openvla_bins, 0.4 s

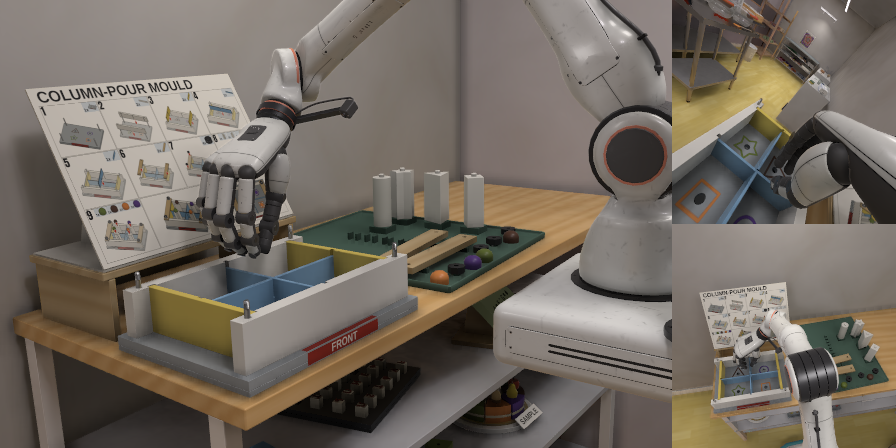R -120 28 1156, 0 99 14, -53 12 -84, 13, tips 21 50 177, 29 84 178, 6 84 178, -18 84 173, -39 87 155. Base. Camera 426, -4 -97 -23

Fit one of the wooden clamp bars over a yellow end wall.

128 127 128 128 128 128 36 128 121 129 129 137 130 128 132 129 128 126 126 128 128 128 128 128 128
